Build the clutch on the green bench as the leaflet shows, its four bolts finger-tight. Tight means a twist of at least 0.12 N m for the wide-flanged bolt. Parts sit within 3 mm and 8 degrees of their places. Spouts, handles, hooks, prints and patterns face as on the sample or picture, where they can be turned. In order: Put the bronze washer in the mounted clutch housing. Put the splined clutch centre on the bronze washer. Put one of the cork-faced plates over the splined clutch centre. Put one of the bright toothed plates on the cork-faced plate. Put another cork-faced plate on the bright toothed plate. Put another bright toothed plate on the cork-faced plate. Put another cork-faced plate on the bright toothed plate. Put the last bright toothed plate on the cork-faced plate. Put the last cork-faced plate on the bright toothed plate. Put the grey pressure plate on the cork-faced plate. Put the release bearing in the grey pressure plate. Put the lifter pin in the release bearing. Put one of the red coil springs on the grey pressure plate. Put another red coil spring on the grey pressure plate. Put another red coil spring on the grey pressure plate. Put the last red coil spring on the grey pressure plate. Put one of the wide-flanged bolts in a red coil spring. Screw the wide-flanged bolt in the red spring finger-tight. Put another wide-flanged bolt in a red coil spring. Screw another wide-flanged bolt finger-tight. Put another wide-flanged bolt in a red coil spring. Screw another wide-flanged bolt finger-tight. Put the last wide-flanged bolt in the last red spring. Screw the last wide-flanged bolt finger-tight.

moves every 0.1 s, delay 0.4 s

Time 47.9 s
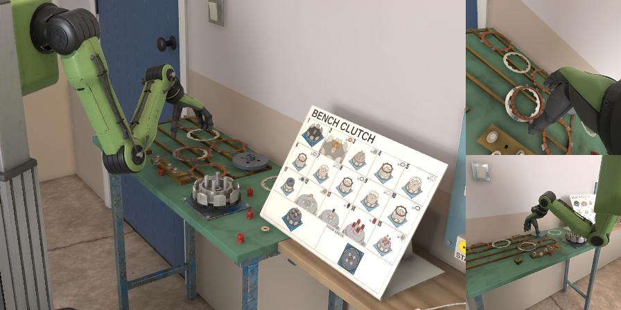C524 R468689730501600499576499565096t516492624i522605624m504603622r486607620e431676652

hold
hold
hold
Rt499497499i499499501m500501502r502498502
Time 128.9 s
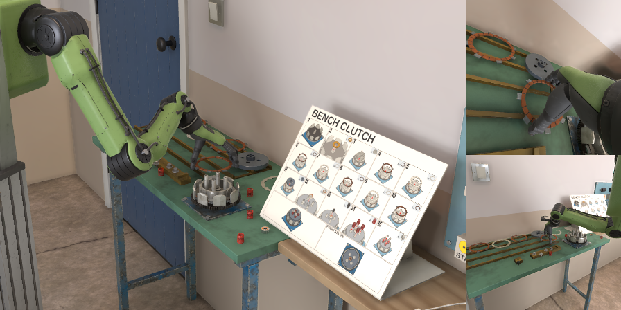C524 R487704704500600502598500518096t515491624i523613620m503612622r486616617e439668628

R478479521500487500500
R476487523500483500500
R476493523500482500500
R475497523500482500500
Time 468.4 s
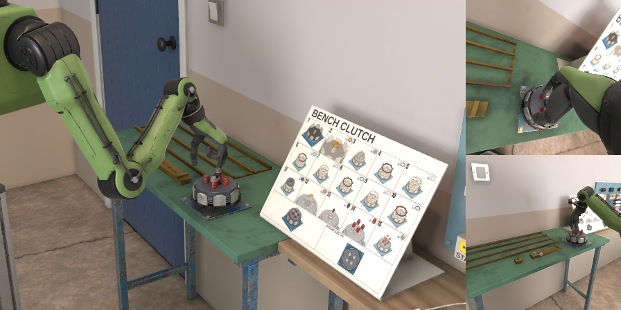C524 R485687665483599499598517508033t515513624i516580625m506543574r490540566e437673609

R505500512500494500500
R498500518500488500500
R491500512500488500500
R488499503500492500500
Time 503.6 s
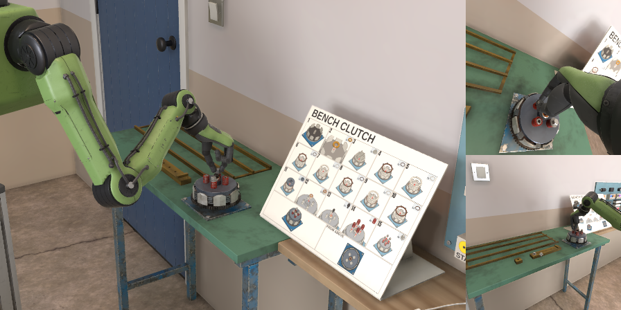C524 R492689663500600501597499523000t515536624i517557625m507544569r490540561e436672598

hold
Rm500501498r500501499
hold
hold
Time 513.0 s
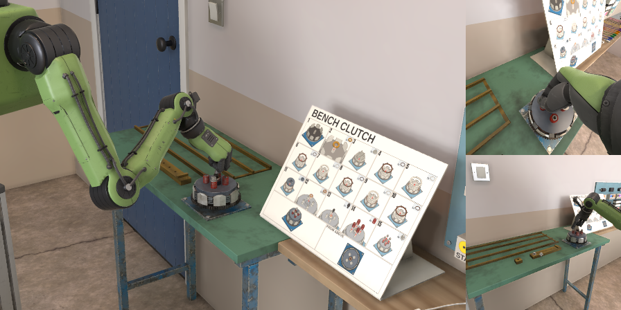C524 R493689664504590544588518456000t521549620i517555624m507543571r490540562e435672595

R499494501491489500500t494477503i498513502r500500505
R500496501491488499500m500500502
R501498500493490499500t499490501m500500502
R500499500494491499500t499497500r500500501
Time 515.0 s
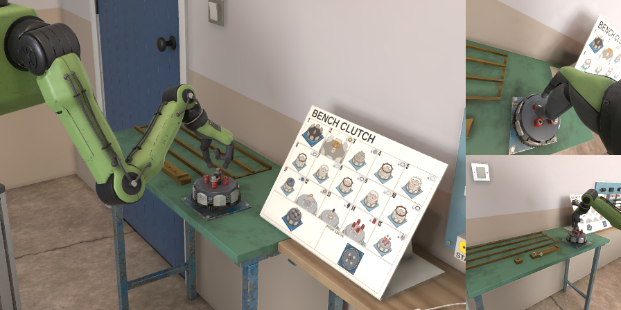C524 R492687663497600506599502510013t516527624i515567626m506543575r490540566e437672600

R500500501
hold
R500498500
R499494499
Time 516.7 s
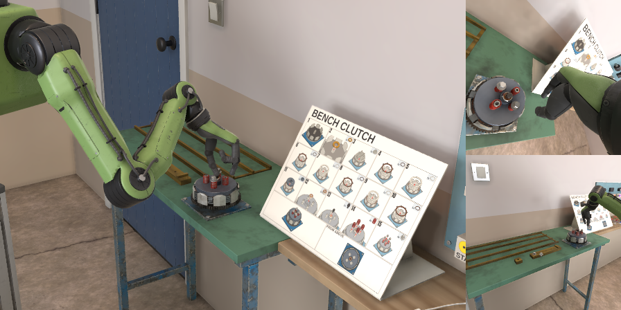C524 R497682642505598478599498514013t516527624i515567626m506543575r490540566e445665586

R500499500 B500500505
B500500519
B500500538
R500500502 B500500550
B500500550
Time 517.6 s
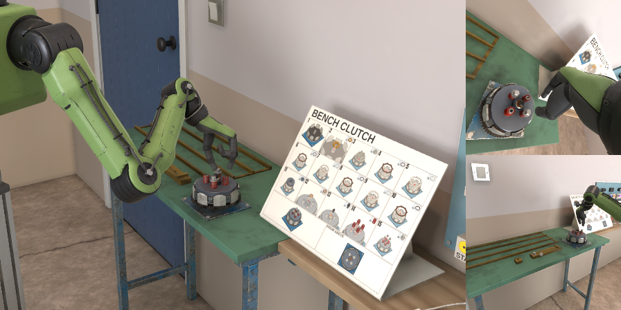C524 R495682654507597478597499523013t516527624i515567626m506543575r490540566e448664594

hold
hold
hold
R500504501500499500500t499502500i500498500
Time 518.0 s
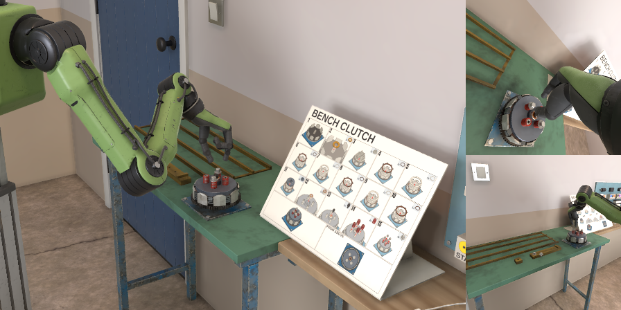C524 R492682664508597479596499530013t516527624i515567626m506543575r490540566e450664600

R499509501500498501500t500503499i501495499m500500499
R499514501500497501500t500510498i501488497m500500497r500500498
R499516501500496501500t500501500i500497500m500501500r500500499
R499514501500496501500t500505499i500495499m500500499r500500498
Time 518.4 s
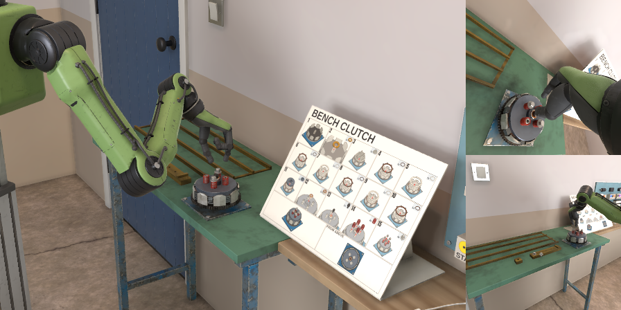C524 R492682663508597479596499529013t516527624i515567626m506543575r490540566e450664600

R500510501t500497502i499507502m500500502r500500501
R500505500500499500500t500497501m500500501
hold
hold
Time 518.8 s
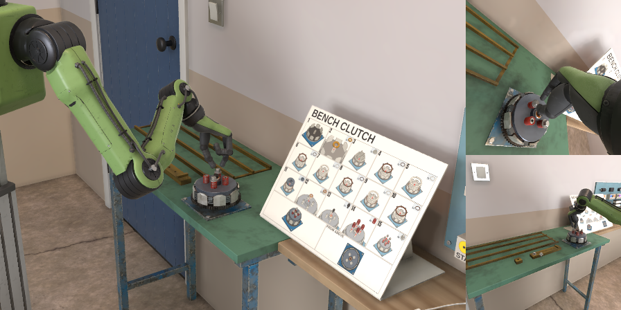C524 R492687663508597479594500533003t515534623i516559625m506544573r490540565e448665598

hold
hold
hold
Rt500504500i501492500
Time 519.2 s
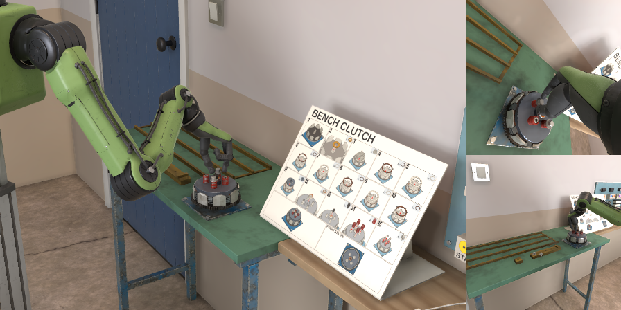C524 R492690663508597479594500535009t515531624i515565627m506544574r490540566e447666597

hold
Rt500504500i501491500
Rt500504500i500496499
Rt499500500i501495499
Rt500506498i502486496m500500499r500500499
Rm500500498r500500498
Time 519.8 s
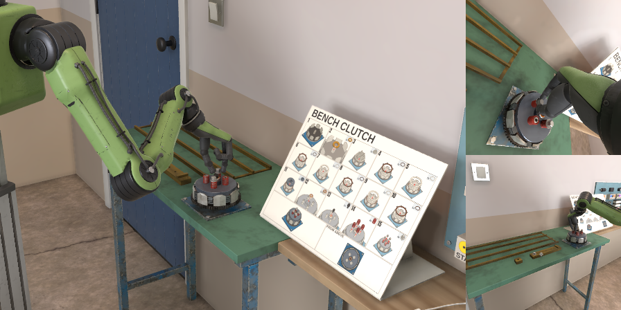C524 R492690663508597479594500535005t515533624i515561627m506544574r490540566e447666597

Rt501507498i502487496m500500497
R499501500t501508498i502487496r500500498
Rt500509497i502486495m500500498
R499501500501503501500t501511497i503485495m500500498r500501498
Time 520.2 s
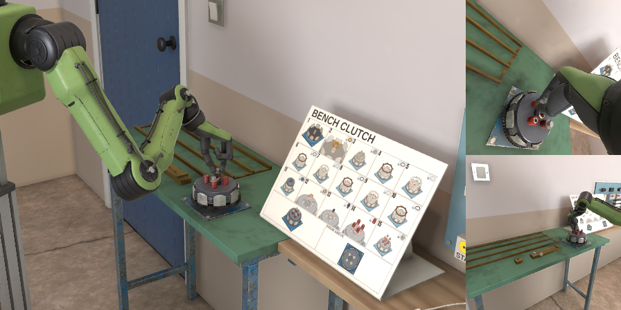C524 R492689664508597479594500535001t515535624i516558627m506544574r490540565e447666597

R499501499504509502500t501512496i503483494
R499500499506513502500
R500501499507515502500t502514495i503481493m500500499r500500499
R500501498507515502500
R499500498507515501500t503516494i503480492m500500499r500500499
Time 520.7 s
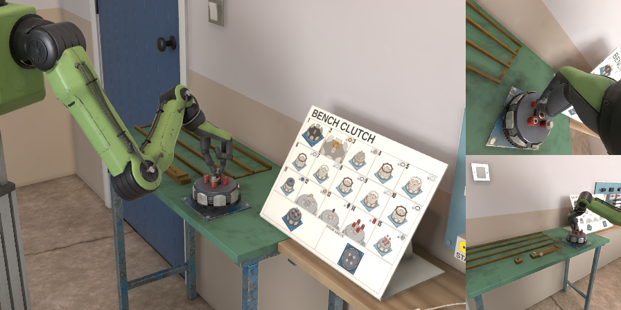C524 R492689664508598479594500534001t515535624i516556627m506544570r490541563e447666597

R499501499507514501500t503517494i502479491m500500499r500500499
R499501499507513501500t504518494i503477491m500500499
R499501499507513500500t505519493i501477490m500500499r500500499
R499501499507514501500t506521492i501476489m500500499
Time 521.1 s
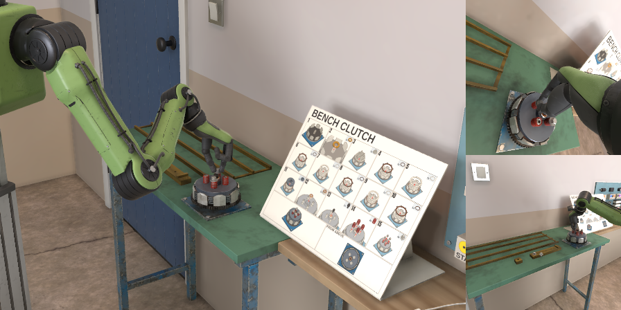C524 R492689663502599488599500515000t514535624i517556627m506544569r490541561e447666598

R498501498505511501500t508523491m500500499
R498501499503506501500t509524491i504475489m500500499r500501499
R498501499t509525490i504474488m500500499
Rt510526489m500500499
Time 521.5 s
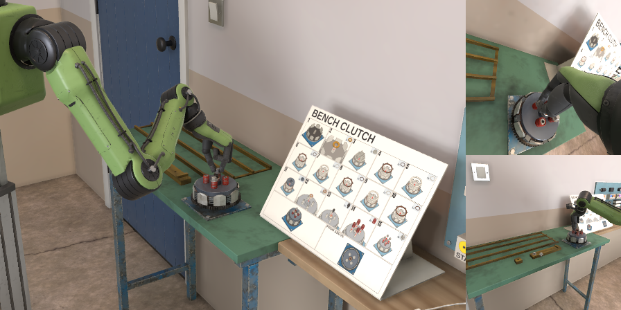C524 R493689664500600498600500496000t512535624i517555626m506544568r490541560e448665598

Rt511527489i505472487r500500499
R498501499501501500500t511528488i505471486m500500499
R498501498504502498500t511529487i505470485r500500499
R498501498506503497500
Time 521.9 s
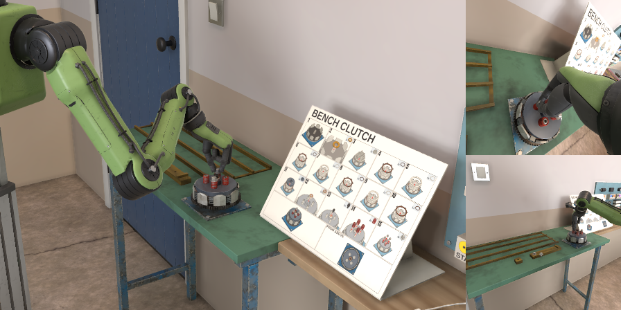C524 R493689663500600504599501485000t511535624i517555626m506544567r490542559e448665598

R498501498506503498500t512531486i506468484m500501499
R498501498506504498500t512531485i506467483r500501499
R498501498507506498500t513532484i507466482m500500499
R498501498507506499500t513533483i507465481m500500499
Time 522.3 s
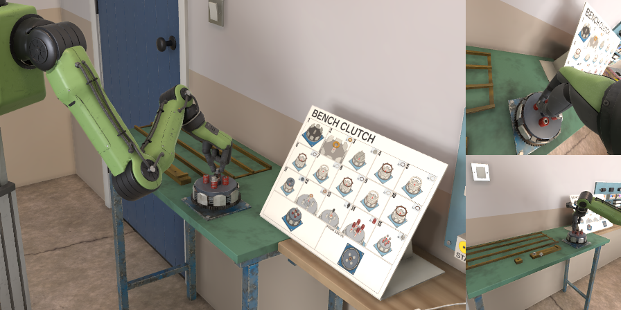C524 R492689663502600507599499484000t511535624i517555626m506544566r490542558e447665596

R498501498507505499500
R498501497507505499500t514534482i508464479m500500499r500500499
R498501497507505499500
R498501498507505499500
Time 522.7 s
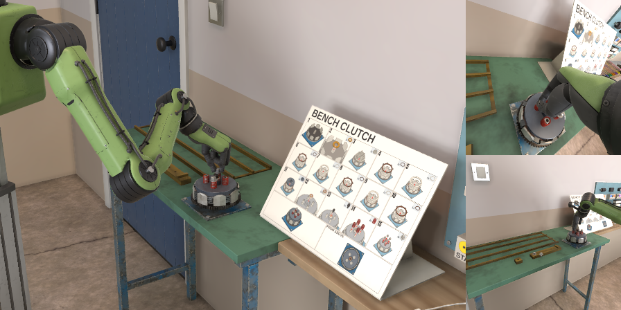C524 R492689663506598517597498478000t511536623i516555627m506545565r490543557e447664592

R498501498506505500500
R498501498504504500500
Rt515534482m500501499
hold
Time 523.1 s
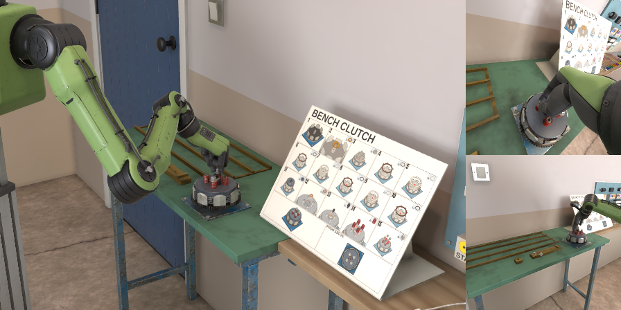C524 R492689663509596526596498472000t511536623i516555626m506545564r490543556e447662588

hold
R499500500500500500500
Rt516534482
hold
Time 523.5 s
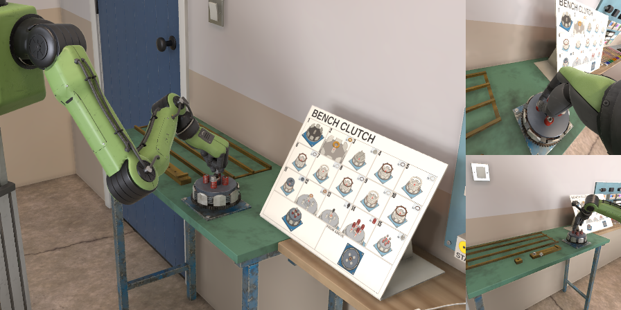C524 R492689663511595530595499468000t511536623i516555626m506545563r490543556e446662586

hold
R500500500500500500500
hold
Rt517535481i508464480
hold
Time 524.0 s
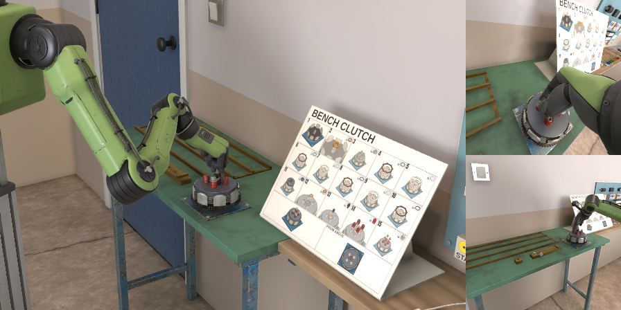C524 R492689663511595530595499468000t512536623i516555626m506546563r490543556e446662586

Rt513526489i505474488
Rt503508498i501492498
Rt499499500i500501500
Rt500498500i500502500
R500500500t501497499i500503499
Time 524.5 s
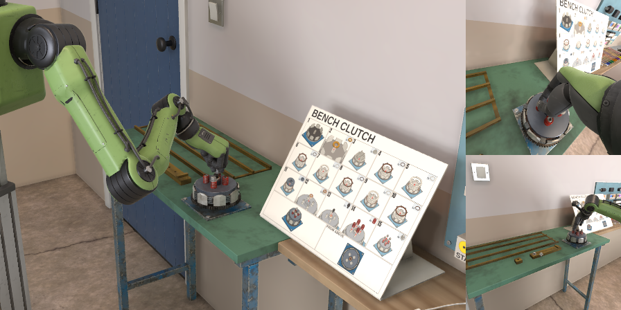C524 R492689663511595530595499469000t513536623i516555626m506546563r490543556e446662586

R499500500t501496500i499508500m500500501
Rt502491500i498514498m500499505r500498504
Rt503494501i499509498m500498507r500499505
Rt502499501i499502499m500499504r500499505
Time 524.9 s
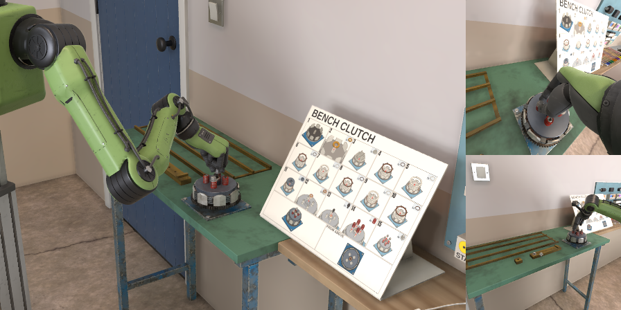C524 R492689663511595530595499468003t511533624i516557627m506546563r490543556e447662586

Ri500498500m500498504r500499505
Rt501502500i500497500m500499504r500499505
Ri500498500
Rm500500502
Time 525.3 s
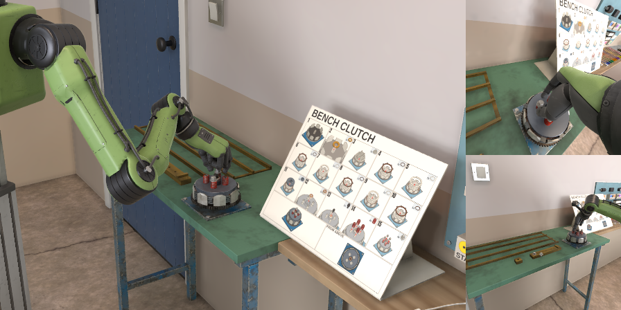C524 R492689663511595530595499468015t513526624i515568625m506544567r490541559e446662586

Rm500501502
hold
hold
hold
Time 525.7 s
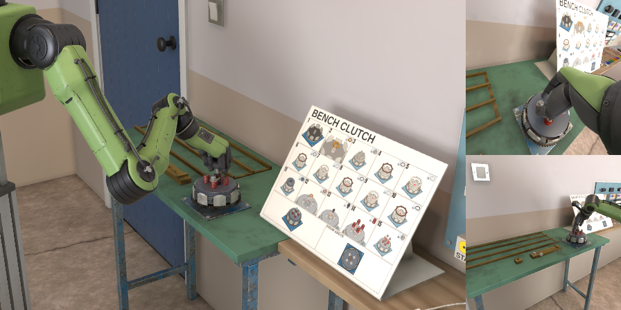C524 R492689663511595530595499468011t515528624i515566625m507542572r490541566e446662586

R500499500497501501500
R499497501494501503500
R499495502492500503500
R500492502491498503500
R501490502490496503500
R501490502489495503500
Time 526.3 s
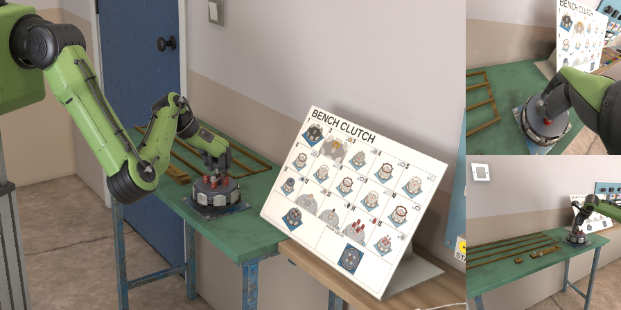C524 R492689663510596528595500468011t515528624i515566625m507543574r490541566e446662587

R501491502489492503500
R501492502489490503500
hold
hold
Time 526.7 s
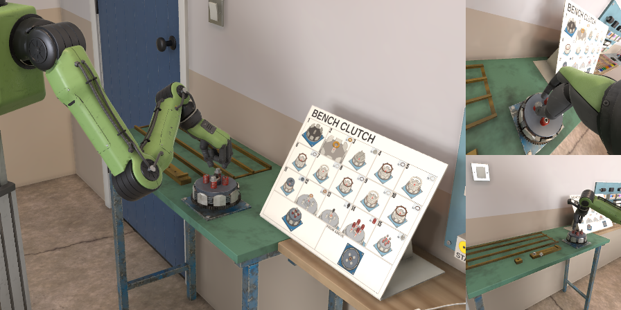C524 R492686663505599515596500471011t515528624i515566625m507543574r490541566e448664595

R499500499500500500500
hold
R500499500
R499496502500499500500
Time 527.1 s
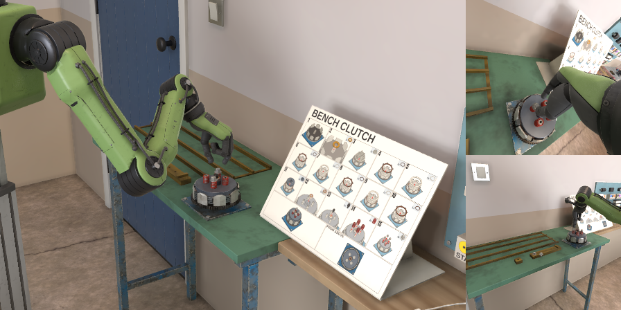C524 R492683663501600503598500481011t515528624i515566625m507543574r490541566e450665601

R496493505500496500500
R491494510500491500500
R488497514500486500500
R485499516500483500500
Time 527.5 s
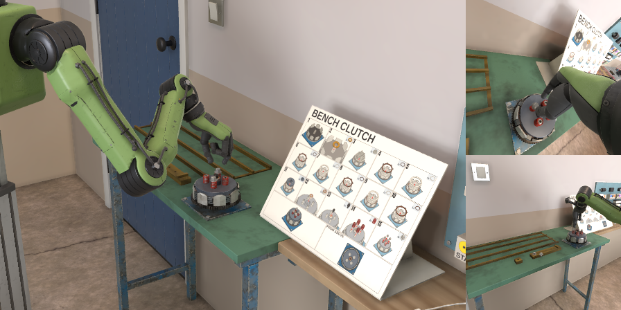C524 R492683663501600503598500481011t515528624i515566625m507543574r490541566e450665600

R484499517500482500500
R484500518500482500500
R483500519500483500500
R482500520500483500500
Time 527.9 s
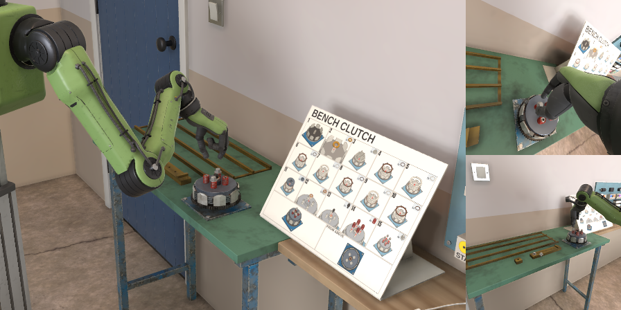C524 R488681668500600503600500496011t515528624i515566625m507543574r490541566e448666602

R481500521500482500500
R481500522500482500500
R480500522500483500500
R479500523500483500500
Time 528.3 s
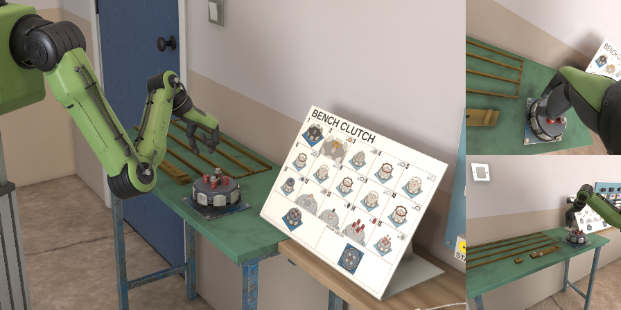C524 R481681675500600503598500522011t515528624i515566625m507543574r490541566e443670605

R479501524500483500500
R478501524499483500500
R477500525499483500500
R477500526500483500500
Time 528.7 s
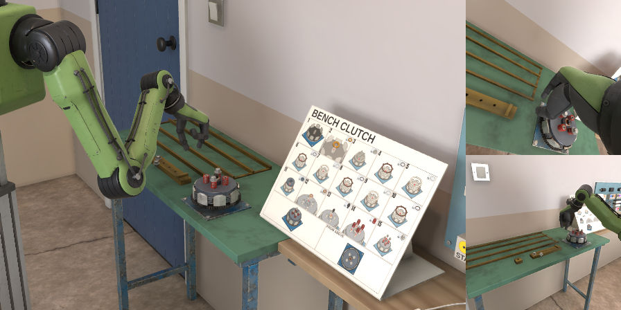C524 R473681684499600502589500546011t515528624i515566625m507543574r490541566e436674612

R476500526500483500500
R476500526500483500500
R475501526500482500500
R475503527500482500500
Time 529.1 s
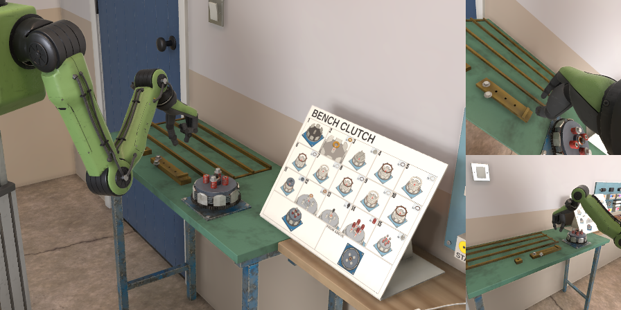C524 R464681694499600501574500567011t515528624i515566625m507543574r490541566e427677622

R475508527500483500500
R477519525500485500500
R479529522500487500500
R486534514500492500500
